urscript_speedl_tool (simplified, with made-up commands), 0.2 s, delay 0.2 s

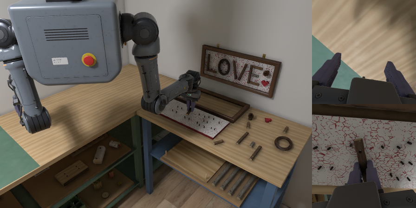R 193 804 1260, 1 100 0, 89 -1 -45, 14. L -702 740 1130, 0 100 0, 100 0 -7, 94. Base. Camera 869, -1 52 85, 100 2 0

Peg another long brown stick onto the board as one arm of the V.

right: speedl(in_tool([0.003, -0.010, 0.024, 0.00, 0.00, 0.00]), a=5)
right: rq_move(254)
left: speedl(in_tool([0.000, 0.000, 0.000, 0.00, 0.00, 0.00]), a=5)
left: rq_move(0)
set_base([0.000, 0.000, 0.00])
